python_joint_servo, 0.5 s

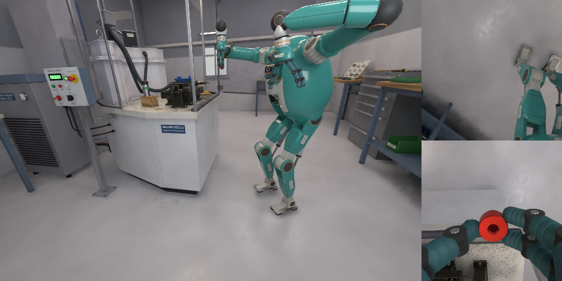R joints 99 67 -44 111 108 -113 7, 418 -195 1098, 0 0 -100, 43 90 0, 18, tips 0 -19 145, 12 18 147, -12 16 145. L joints 53 102 -23 125 -70 100 -28, 322 375 999, -15 7 -99, 28 -95 -11, 126, tips 0 75 145, 12 -74 147, -12 -74 147. Torso joints 444. Base. Camera 815 1056 1067, -21 -91 -37, -97 25 -4
right.servo_j([1.727, 1.172, -0.770, 1.931, 1.878, -1.977, 0.114])
right.gripper.move(0.018)
right.move_thumb(0.000, -0.019, 0.145)
right.move_index(0.012, 0.018, 0.147)
right.move_middle(-0.012, 0.016, 0.145)
left.servo_j([0.925, 1.783, -0.408, 2.182, -1.229, 1.754, -0.490])
left.gripper.move(0.126)
left.move_thumb(0.000, 0.075, 0.145)
left.move_index(0.012, -0.074, 0.147)
left.move_middle(-0.012, -0.074, 0.147)
torso.move(0.444)
base.move(0.000, 0.000, 0.000)

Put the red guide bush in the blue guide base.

right.servo_j([1.725, 1.173, -0.770, 1.928, 1.878, -1.977, 0.111])
right.gripper.move(0.004)
right.move_thumb(0.000, -0.012, 0.143)
right.move_index(0.012, 0.010, 0.144)
right.move_middle(-0.012, 0.012, 0.144)
left.servo_j([0.930, 1.776, -0.409, 2.181, -1.232, 1.760, -0.486])
base.move(0.036, -0.061, 0.001)
